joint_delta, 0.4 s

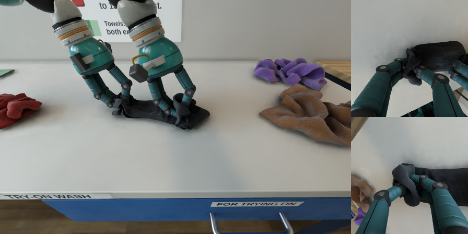R joints 90 11 -83 58 84 -101 -6, 456 -13 853, -14 -39 -91, 29 87 -41, 0, tips 0 -6 146, 12 8 146, -12 9 146. L joints 72 52 -70 85 -84 67 -55, 498 141 843, -4 -33 -94, -13 -93 33, 0, tips 0 11 145, 12 -3 146, -12 -4 146. Torso joints 483. Base. Head 0 40. Camera 193 0 1048, 77 0 -64, 0 -100 0

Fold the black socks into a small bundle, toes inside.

R502491500486499500494535t500479500i500516501m500516500 Lt500477487i500518490m500518490 B500500500
